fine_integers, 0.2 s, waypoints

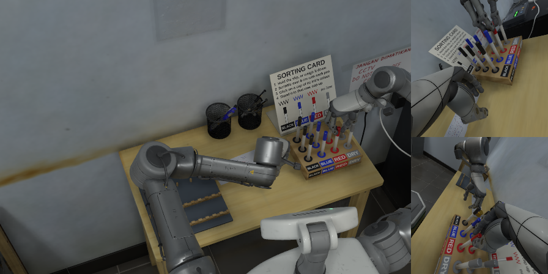R 550 -381 150, 3 2 -100, 34 94 3, 6, tips 16 38 135, 26 61 135, 7 60 135, -11 46 60. L 541 -177 67, 0 0 -100, -77 64 0, 37, tips 14 -24 134, 25 -77 135, 7 -77 135, -11 -43 71. Base. Camera -451 394 1602, 60 -20 -77, -35 -94 -3
54955,-38097,15042,5334,30686,370,604,1644,3816,13487,2585,6087,13544,706,5992,13533,-1127,4632,6044,54076,-17718,6677,13286,-28467,-54,3664,1428,-2447,13405,2538,-7733,13538,700,-7729,13522,-1075,-4349,7124,0,0,0

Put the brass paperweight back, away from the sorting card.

54937,-38058,16575,5328,30720,292,3184,1393,2496,13368,2577,7612,13532,707,7548,13521,-1127,4532,6644,62249,-17148,9244,13268,-28533,74,4772,1382,-1878,13403,2535,-8283,13533,699,-8286,13519,-1074,-4349,7133,-3,58,1
